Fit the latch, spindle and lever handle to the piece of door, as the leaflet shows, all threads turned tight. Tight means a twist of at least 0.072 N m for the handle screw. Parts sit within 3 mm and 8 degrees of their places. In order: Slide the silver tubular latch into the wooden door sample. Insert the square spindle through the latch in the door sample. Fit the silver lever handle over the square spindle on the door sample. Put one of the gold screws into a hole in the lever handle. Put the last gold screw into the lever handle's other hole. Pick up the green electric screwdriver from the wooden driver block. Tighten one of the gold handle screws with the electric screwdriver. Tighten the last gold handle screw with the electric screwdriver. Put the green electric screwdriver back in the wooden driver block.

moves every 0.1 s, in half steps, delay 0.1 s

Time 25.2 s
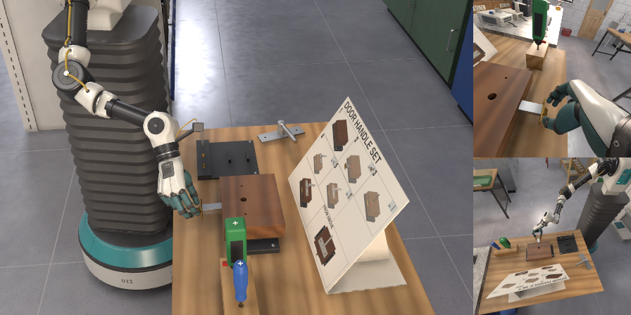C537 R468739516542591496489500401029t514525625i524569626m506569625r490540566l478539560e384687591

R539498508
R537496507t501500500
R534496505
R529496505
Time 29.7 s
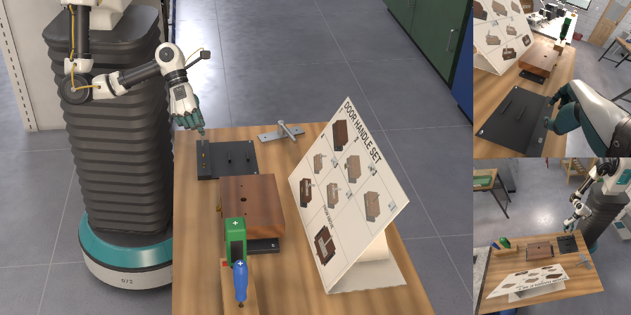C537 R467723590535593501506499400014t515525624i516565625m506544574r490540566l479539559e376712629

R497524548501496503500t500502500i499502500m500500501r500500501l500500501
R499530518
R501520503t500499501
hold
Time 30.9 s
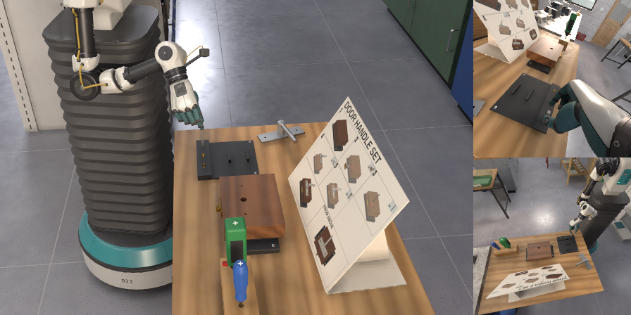C537 R466729599534594502508500400013t515527625i515566625m506543575r490540567l479539560e376715639

hold
R501508503
R498520504500498500500
R496524503
R497520501
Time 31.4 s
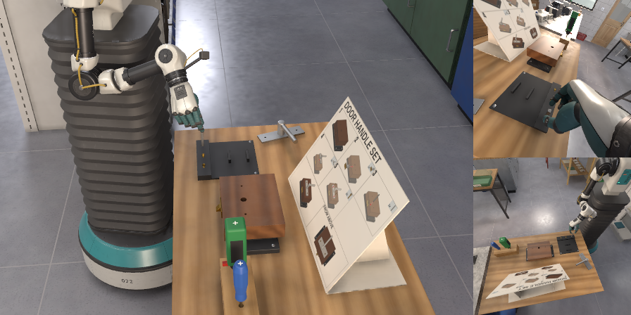C537 R466732599534594503508500400013t515527625i515566625m506543575r490540567l479539560e374715640

R499510502
hold
R501498503502500501500
hold
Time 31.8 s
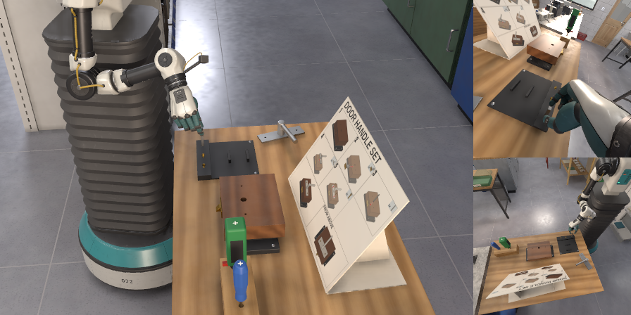C537 R466734599534594503509500400013t515527625i515566625m506543575r490540567l479539560e373715640

hold
hold
hold
R502496501
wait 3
Rt500506500i500496500
hold
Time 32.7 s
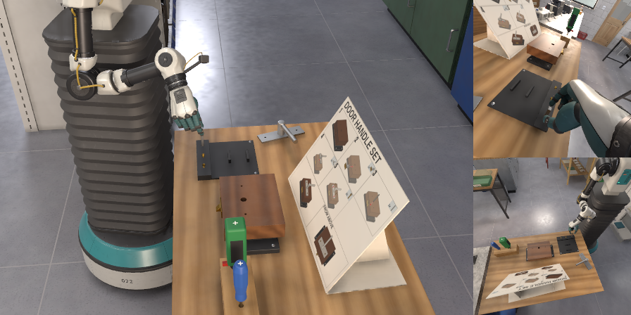C537 R466734599534594504509501400012t515527625i515566625m506543575r490540567l479539560e373715639

Rt500506500i500496500
Rt500505500i501496500
Rt500505500i501496500
Rt500505500i501496500
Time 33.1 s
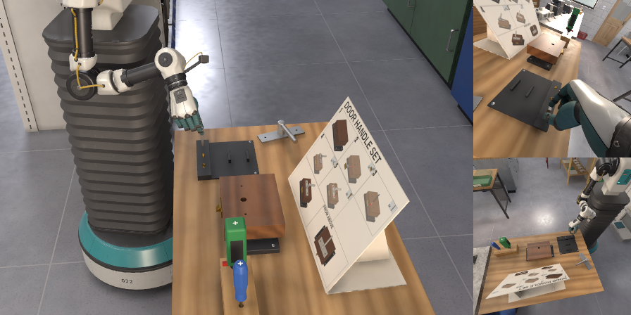C537 R466734599534594504509501400004t515534625i515561625m506543574r490540567l479539560e373715639

Rt500505500i500496500
Rt500505500i500496500
Rt500503499i500498499r500500499l500500499
Rt500507497i501494497m500500498r500500498l500500498
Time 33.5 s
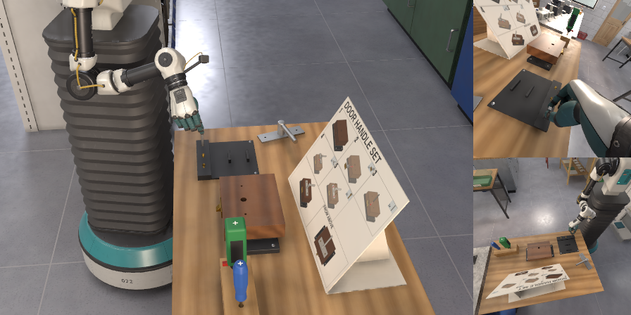C537 R466734599534594504509501400000t515538625i516558626m506543574r490540567l479539560e373715639

Rt501511495i502489496m500500497r500500497l501500497
Rm500500497r500500497
Rm500500497r500500497l501501497
Rm500500497r500500497
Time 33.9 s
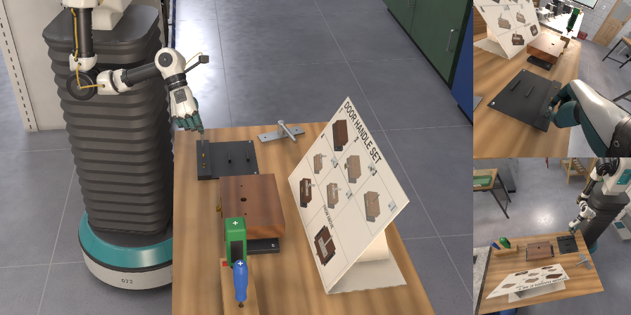C537 R466734599534594504509501400000t515539624i516557625m506544572r490540563l479539557e373715639

Rm500500497r500500497l500500498
Rm500500497r500500497l500500498
hold
R501486503m500500497r500501497l500501498
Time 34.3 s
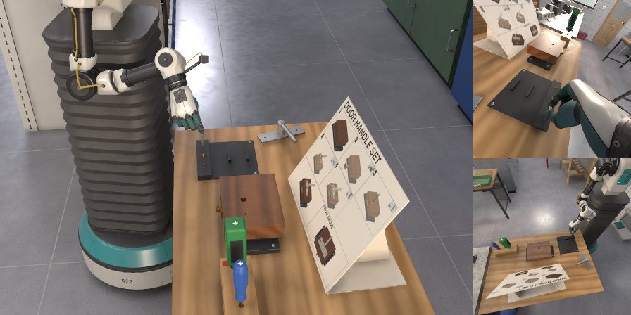C537 R466734599534594504509501400000t515539624i516557625m506544568r490540560l479540554e373715639

R501468503
R505450491m500500497l500501498
R512442474m500500497r500501498
R522448451497502501500
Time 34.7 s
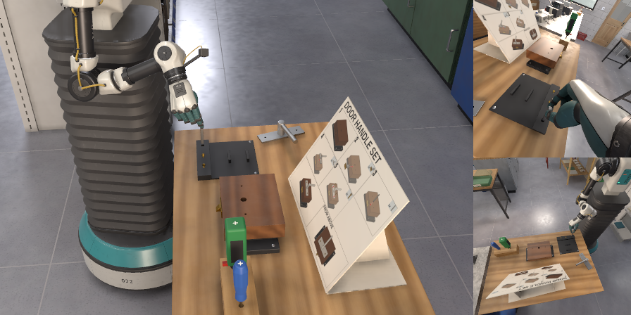C537 R466726597534594503509501400000t515539624i516557625m506544565r490541558l478541552e375714637

R532462424
R538474405i501490496m500501499r499502499l500501499
R538476400498502499500
R541476399498504499500
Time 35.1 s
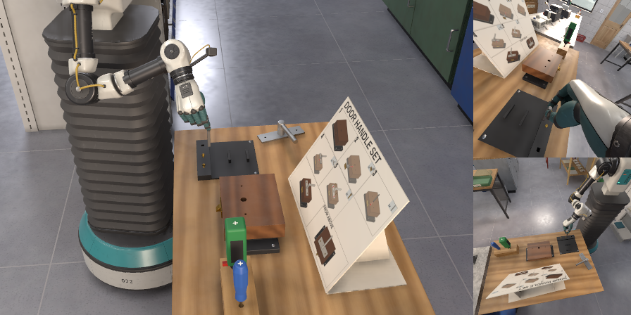C537 R473720580533594502508499400000t515539624i516557625m506544563r490542556l478542551e380706615

R541476404498504499500
R539476403497504501500
R539476403
R540476401496502498500
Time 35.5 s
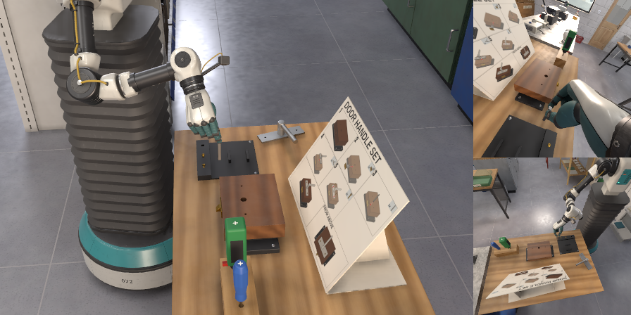C537 R483715555533594500505499400000t515539624i516557625m506545563r490543556l478542551e390694598

R538476400496502498500
R537478402497504501500
R539478403
R540484406496502500500
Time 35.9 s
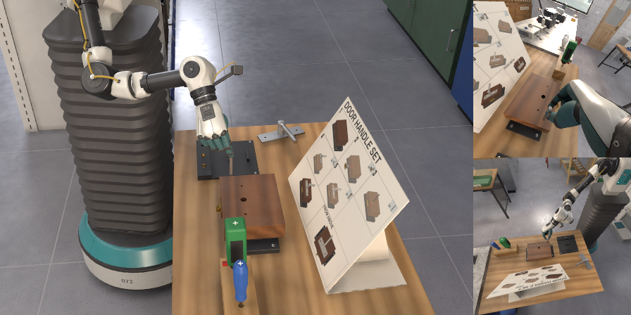C537 R490711536533594499503498400000t515539624i516557625m506545563r490543556l478542551e400689595

R537496411
R527512437496502498500
R514526471
R505526496497500501500
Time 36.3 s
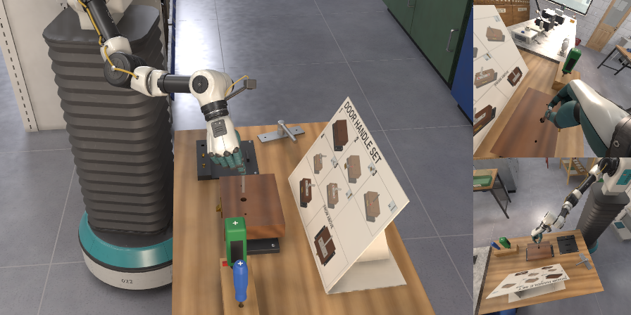C537 R497713518534594498501497400000t515539624i516557625m506545563r490543556l478542551e418681596

R500512504
hold
hold
hold
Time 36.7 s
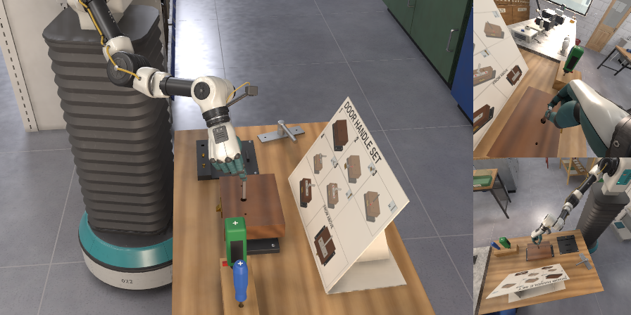C537 R497715518533594497502496400000t515539624i516557625m506545563r490543556l478542551e419682597

hold
hold
R495494504
hold
hold
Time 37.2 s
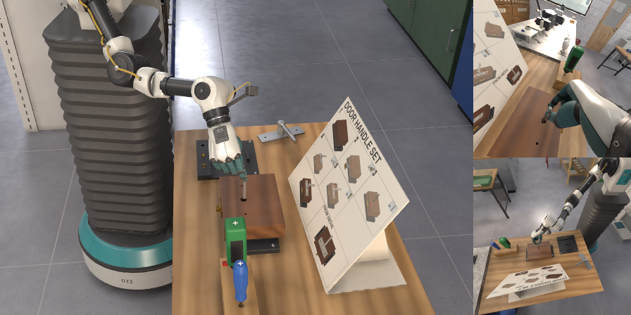C537 R497715518533594497502496400000t515539624i516557625m506545563r490543556l478542551e419682597

hold
R496502503499504497500
R495506504500506496500
R495512504501504498500
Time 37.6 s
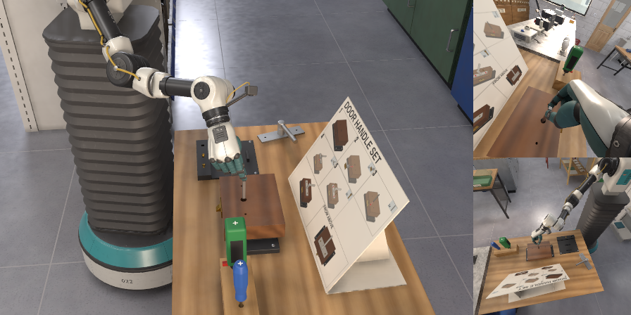C537 R497715518534594496500496400000t515539624i516557625m506545563r490543556l478542551e418682597

R496512503
R498514504
R498512504
R498510504
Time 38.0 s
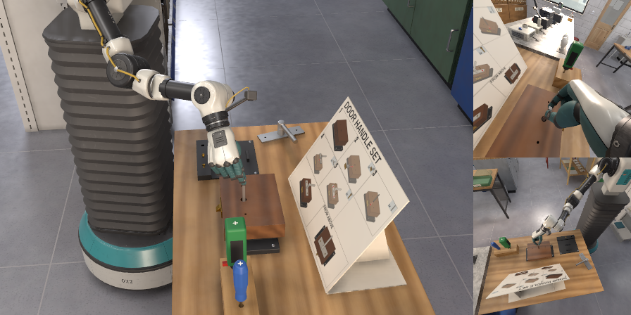C537 R497719519535594496499497400000t515539624i516557625m506545563r490543556l478542551e418683598

R496506503
hold
hold
hold
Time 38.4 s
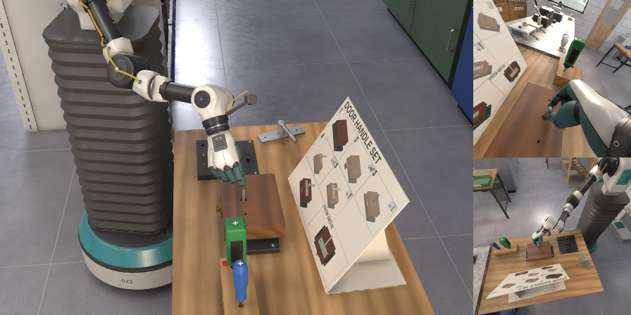C537 R497721519535594496499497400000t515539624i516557625m506545563r490543556l478542551e418684599

R498508504
R498522504
R498530504
R498528504
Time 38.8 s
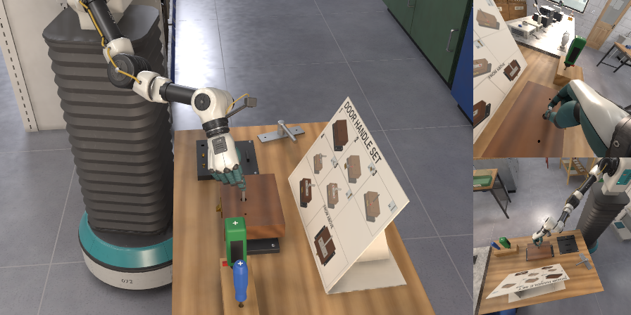C537 R497725519535594496499497400000t515539624i516557625m506545563r490543556l478542551e419685600

R498524504
R498520504
R498512504
hold
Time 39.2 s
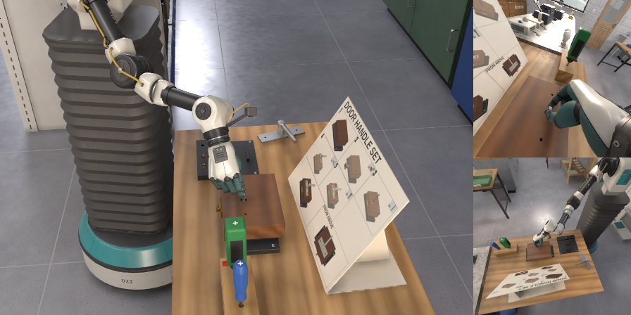C537 R497731519535594496499497400000t515539624i516557625m506545563r490543556l478542551e420685601

R496496503
hold
hold
hold
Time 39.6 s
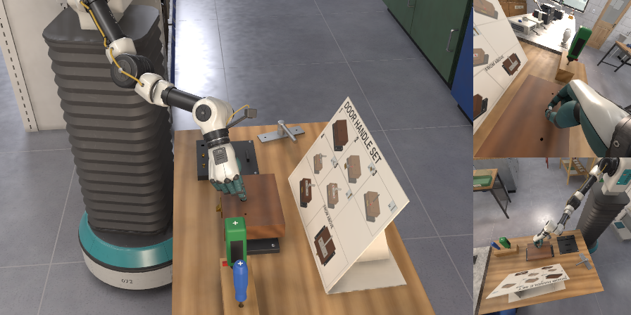C537 R497731519535594496499497400000t515539624i516557625m506545563r490543556l478542551e420685601

Rt501505499i501495499
Rt500499500i500499500
Rt500498500i500502500
Rt500496500i499504500
Rt500491500i499509500m500500502r500499502l500499501
Rt500490500i499508500m500497504r501496504l501497503
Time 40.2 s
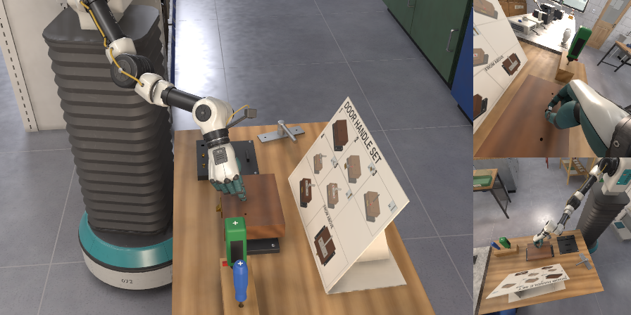C537 R497731519535594496499497400002t515536624i516560625m506545563r490543556l478542551e420685601

Rt500493500i500504500m500500505r500499505l501498506
Ri500501500m500500504r500499503l501498505
R498488504m500500507r500501505l500500502
R498478504l500500502
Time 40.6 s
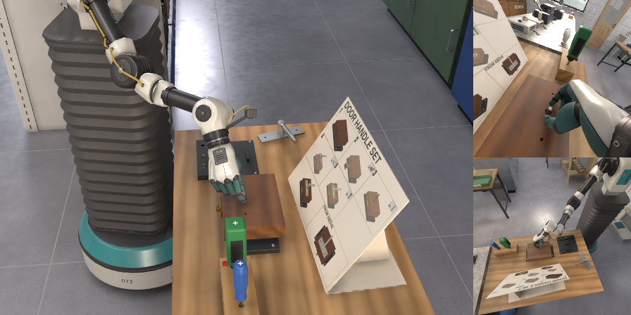C537 R497731519535594496499497400013t515528624i515566625m507544567r490541561l479539556e420685601

R496472503m500500505
R496474503r500500502
R499480502l500500502
R499486502
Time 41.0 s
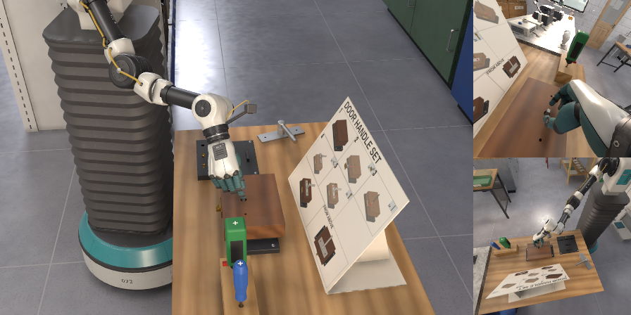C537 R497727519535594496499496400013t515527624i515566625m507543574r490541565l478539558e419685600

Rr500499501
Rl501500501
hold
Rt500499500i500502500m499500501
Rt500491502i500512502m499501512
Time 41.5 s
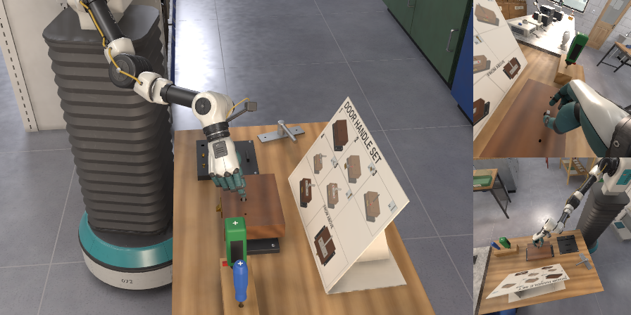C537 R497726519535594496499497400013t515527624i515567625m506543574r490540566l479539560e419684600

Rt500477502i501524502m498513533
Rt500467500i504531500m498542547
Rt500470497i508527497m500554538
Rm502548517
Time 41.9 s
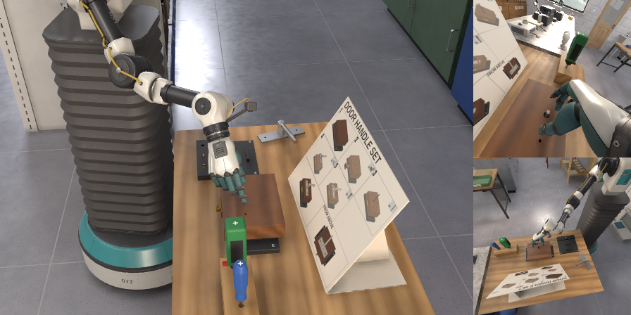C537 R497726519535594496499497400078t515496625i519599626m504579623r490540566l479539560e419684600

Rm502527502
Rm501512499
hold
R498496504t500506501i500497501m500496500
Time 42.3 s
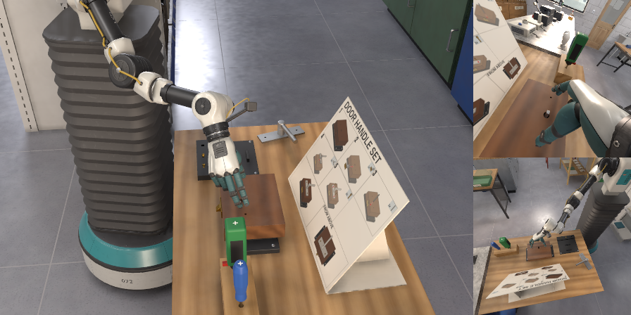C537 R497726519535594496499497400096t515488623i523606624m506606625r490540566l479539560e419684600

R500496513497494501500t500516501i500488501m500488500
R504496525496488503500m500488500
R511496542493480505500t500512500i500489500m500488500
R516496554492472507500t500512500i501490500m500488500
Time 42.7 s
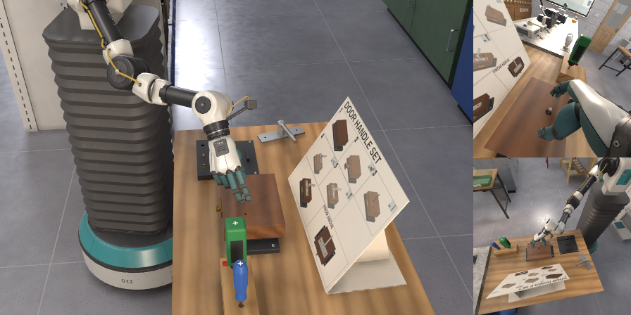C537 R498726522534594496505495400076t515503624i523594626m506594625r490540566l479539560e418686600

R519498565489468508500t500514500i500489500m500488500
R520496568488466509500t500513500i500489500m500488500
R520498568488466509500t500504500i500489500m500488500
R521496566489466508500t500502500i500495500m500495500
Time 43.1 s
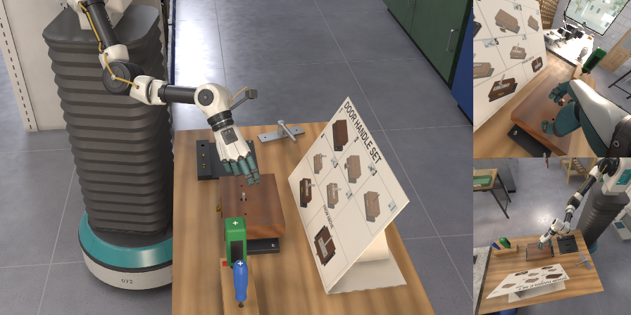C537 R502726535528596496529487405048t515518624i523581626m506580625r490540566l479539560e413692603

R520498568489464508500t500502500i500495500m500496500
R521496566488464509500i500497500
R521498566490466510500m500498500
R522498569489464508500
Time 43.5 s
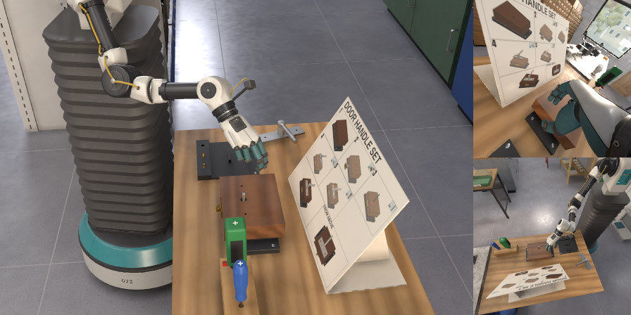C537 R507726551522597494556482419039t515520624i524574626m506574625r490540566l479539560e411697609

R520498568489466508500
R520498568488466509500
R520496568489466508500
R522498569491464509500
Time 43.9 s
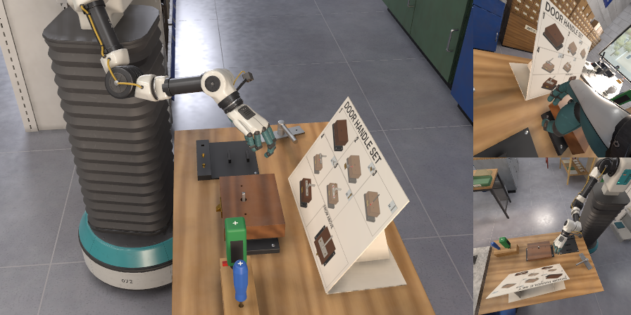C537 R511727565518598490576480438039t515520624i524574626m506573625r490540566l479539560e411701615

R521498566490464510500
R521496566488466509500
R520498568489466508500
R519498570489464508500
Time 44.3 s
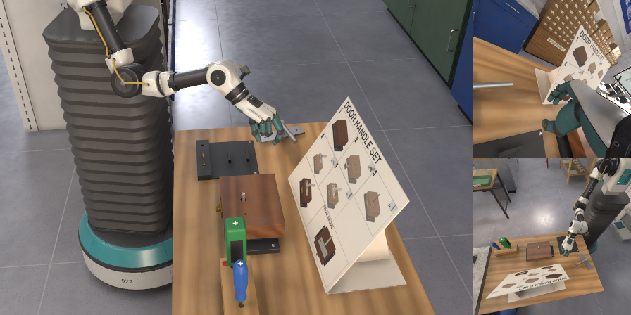C537 R515727577514598487589481458039t515520624i524574626m506573625r490540566l479539560e414703620

R518498567488466509500
R520498568488466509500
R522498569489466508500
R520498568491464509500
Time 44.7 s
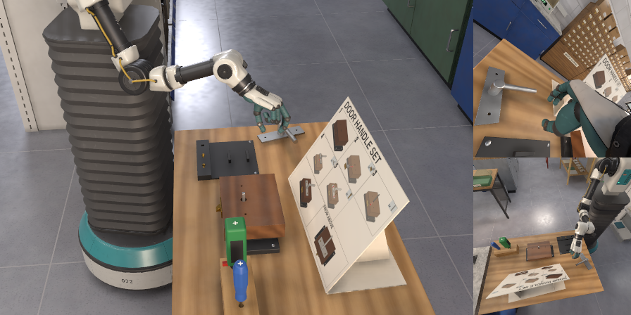C537 R520727591512598481598485484039t515520624i524574626m506573625r490540566l479539560e418704628

R518498567490464510500
R520498568488466509500
R520496568489466508500
R519498570488464509500
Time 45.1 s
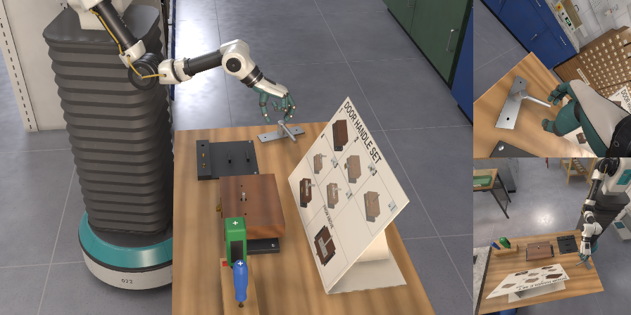C537 R524728605511597476599492510039t515520624i524574626m506573625r490540566l479539560e423704636

R517508564489466508500
R514524558491472509500
R509530537493482505500
R504532518497492501500
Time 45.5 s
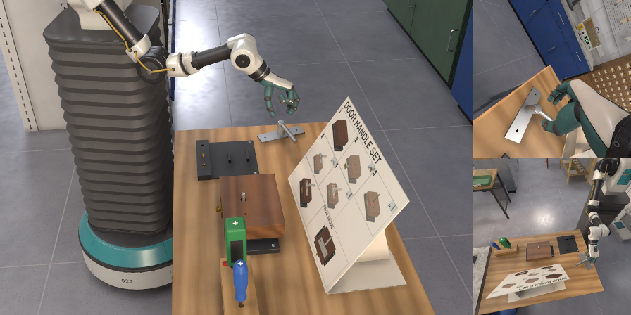C537 R529732618511595471594500534039t515520624i524574626m506573625r490540566l479539560e429703646

R499524506
hold
hold
hold
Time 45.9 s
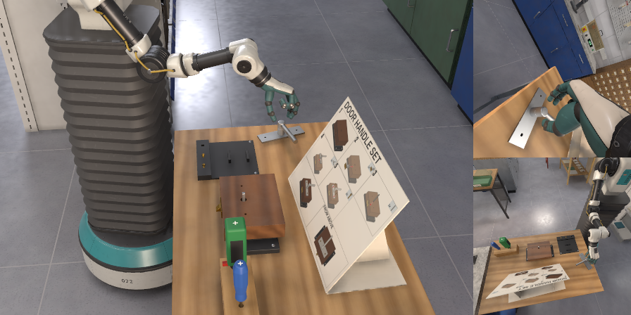C537 R529736618511595471594500535039t515520624i524574626m506573625r490540566l479539560e428703646

R497512501
R497530501
R496536500
R497530501500498500500
R497516501
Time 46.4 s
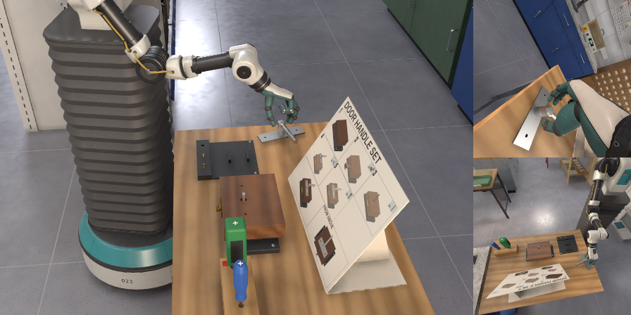C537 R528742618511595471594500535039t515520624i524574626m506573625r490540566l479539560e427704646

hold
hold
hold
Rt500505500i500494500m500495500
hold
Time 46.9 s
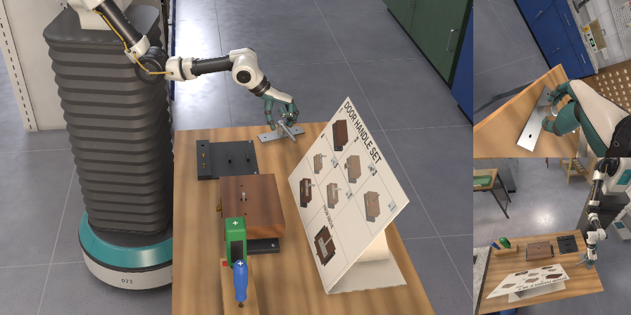C537 R528744618511595471593500536037t515521624i524573626m506572625r490540566l479539560e427704646

Ri500494500m500495500
Rt500505500i500493500m500495500
Ri500494500m500495500
Rt500505500i500493500m500495500
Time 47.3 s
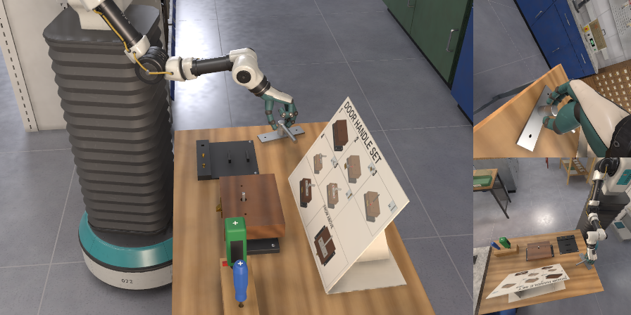C537 R528744618511595471593500536025t515526625i524565626m506566625r490540566l479539560e427704646

Rt500505500i500493500m500495500
Rt500505500i500498499m500495500
Rt500500499m500498500
Rt501507498i499494498m500498499l500500499
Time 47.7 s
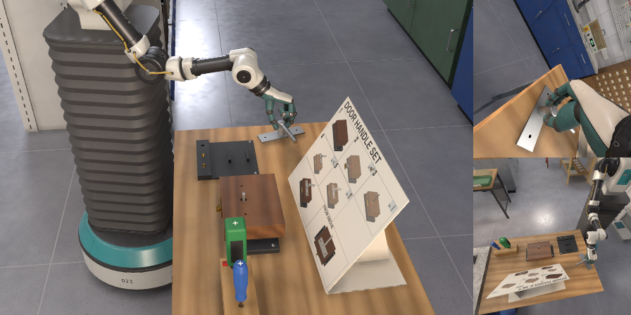C537 R528744618511595471593500536019t515528625i524562626m506562626r490540566l479539560e427704646

Rt501512497i499491498m500496498r500500497l500500497
Rt501512497m500496498
Rr500500497
Rm500496498r500500497l501501498
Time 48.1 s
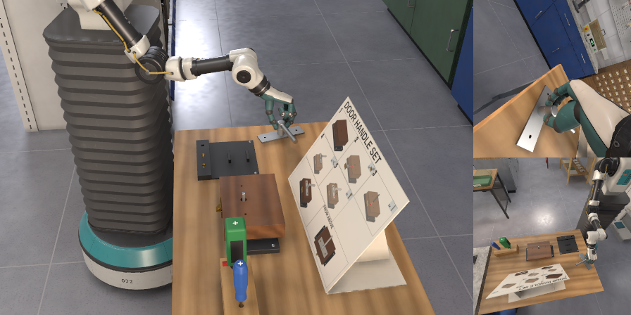C537 R528744618511595471593500536017t515529624i525560626m506561625r490540563l479539557e427704646

Rt501512497r500500497l501501498
Rr500500497l501501498
Rr500500497l500500498
R498488504t501513497l500500498
R498474504i498492498m500495498r500501497l500500498
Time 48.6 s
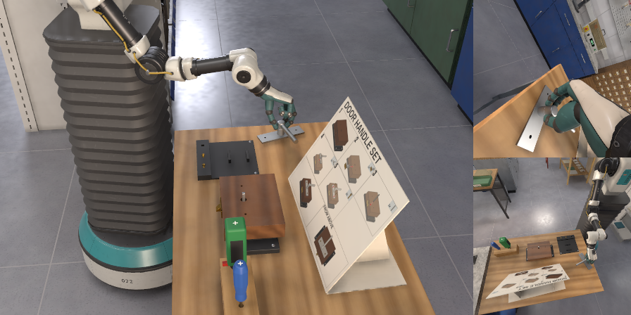C537 R528744618511595471593500536017t515529625i525560626m506561625r491540559l479540554e427704646

R499456502t502514496l500500498
R499440502t502515495i498491497m500494497l500501498
R499438502r499501499
R499450502l500501499
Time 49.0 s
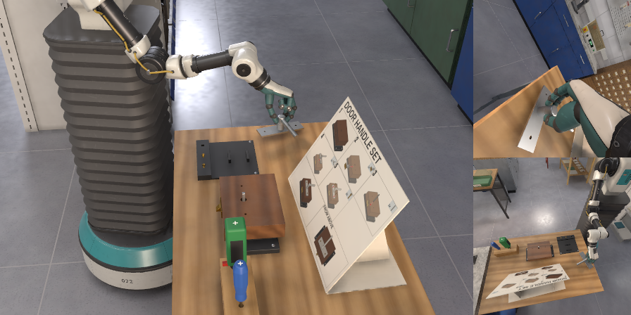C537 R528737618511595471593500536016t515529624i525560626m506562625r491541557l479541552e427703646

R499466502r499501499
hold
hold
hold
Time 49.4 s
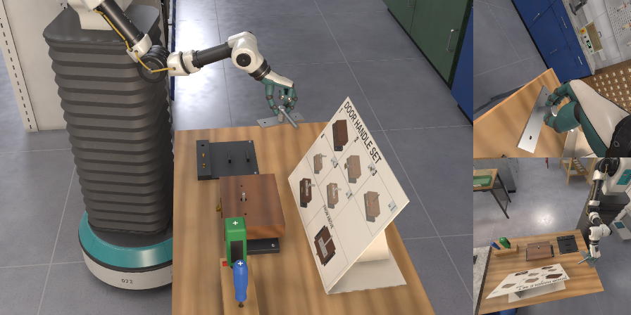C537 R528730618511595471593500536016t515529624i525560626m506561625r490542556l478542551e429702646

R498494504
hold
B499498501
B497494504
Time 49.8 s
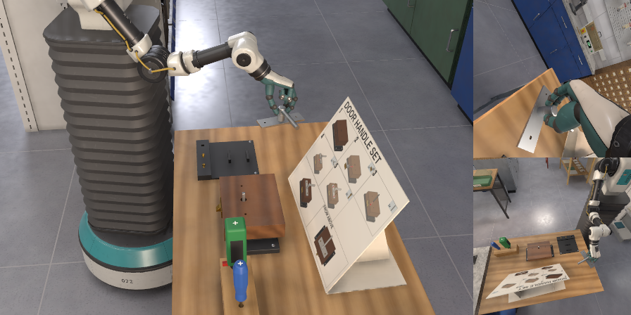C537 R528730618511595471593500536016t515529624i525560626m506561625r490542556l478542551e429702645

B495489507
R496494498 B493484509
B491479511
B489476513
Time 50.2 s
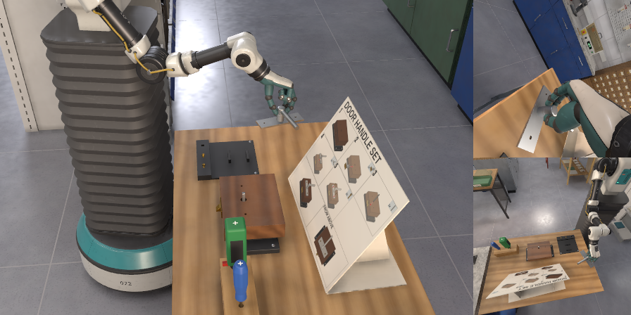C537 R527730617512595472593500538016t515529624i525560626m506561625r490542556l478542551e426702640

B487472516
B486468518
B485465519
B483463521
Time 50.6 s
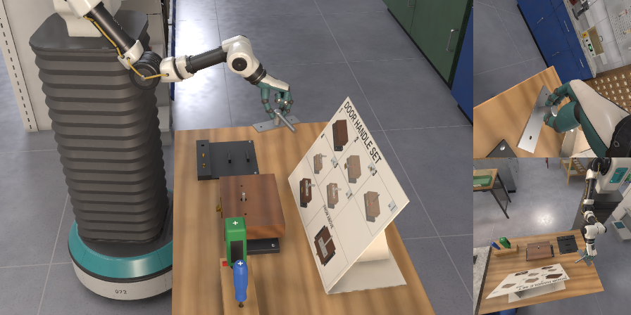C537 R524730612513595472591500542016t515529624i525560626m506561625r490542556l478542551e422702630

B482460523
B482458524
B481456524
B480455525
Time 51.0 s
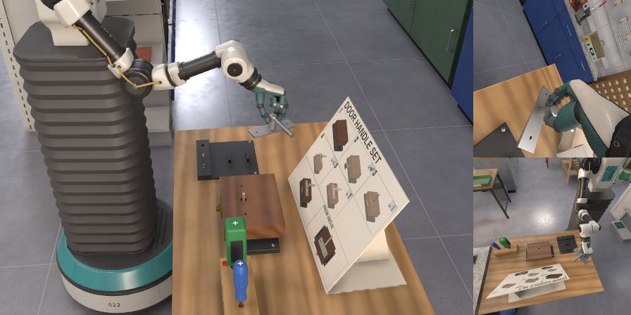C537 R520730606515595473588500548016t515529624i525560626m506561625r490542556l478542551e418702620

B480455525
B480455526
Rt503515496r500501500 B481456525
B481456525
